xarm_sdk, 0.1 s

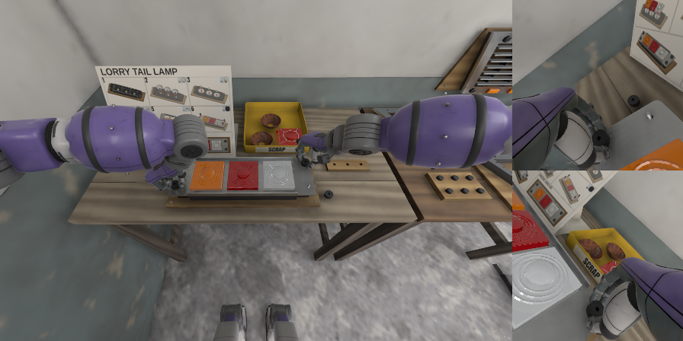R 469 -157 61, -1 0 -100, 91 42 -1, 18, tips 14 30 124, 24 63 125, 7 64 125, -10 43 56. L 386 236 60, -1 -1 -100, 5 -100 1, 18, tips 15 -29 124, 24 -63 125, 7 -62 125, -11 -43 56. Base. Head 0 54. Camera 110 0 515, 58 0 -81, 0 -100 0
right.set_servo_cartesian([468.9, -157.5, 61.0, -179.4, -0.1, 114.8])
right.set_gripper_position(163)
right.move_thumb(13.7, 30.0, 123.7)
right.move_index(23.7, 63.2, 125.2)
right.move_middle(6.8, 63.7, 125.0)
right.move_ring(-9.8, 43.4, 55.6)
left.set_servo_cartesian([385.7, 236.5, 60.2, 179.6, 0.4, 3.1])
left.set_gripper_position(162)
left.move_thumb(15.4, -29.1, 124.1)
left.move_index(24.1, -63.1, 124.9)
left.move_middle(6.5, -61.6, 124.6)
left.move_ring(-10.7, -42.9, 55.7)
base.move(0.0, 0.0, 0.0)
head.move(-0.1, 54.3)

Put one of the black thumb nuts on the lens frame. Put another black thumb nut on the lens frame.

right.set_servo_cartesian([469.6, -157.3, 60.1, -180.0, 0.0, 88.4])
right.set_gripper_position(33)
right.move_thumb(16.4, 49.9, 116.9)
right.move_index(21.7, 51.4, 121.4)
right.move_middle(6.4, 54.8, 121.5)
right.move_ring(-9.8, 42.8, 55.8)
left.set_servo_cartesian([385.4, 238.8, 60.1, 179.8, -0.1, -22.0])
left.set_gripper_position(32)
left.move_thumb(17.0, -50.3, 116.8)
left.move_index(21.9, -52.1, 121.3)
left.move_middle(5.9, -52.8, 120.9)
left.move_ring(-10.3, -42.5, 56.0)
base.move(0.1, -0.1, 0.0)
head.move(0.0, 54.2)
